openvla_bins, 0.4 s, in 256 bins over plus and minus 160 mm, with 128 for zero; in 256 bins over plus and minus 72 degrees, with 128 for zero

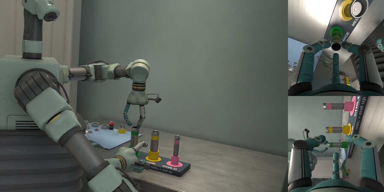R -17 221 1313, 45 -10 89, -52 78 35, 61, tips 0 -39 146, 33 19 146, -33 19 146. L -36 121 1489, -8 98 16, 48 18 -86, 34, tips 0 25 146, 22 -12 146, -22 -13 146. Base. Camera 520, 8 -98 -16

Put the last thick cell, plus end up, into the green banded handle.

128 128 128 128 128 128 110 128 128 128 128 128 128 128 128 128 122 110 148 129 128 128 63 128 128 128 128 128 128 128 128 128 128 128 128
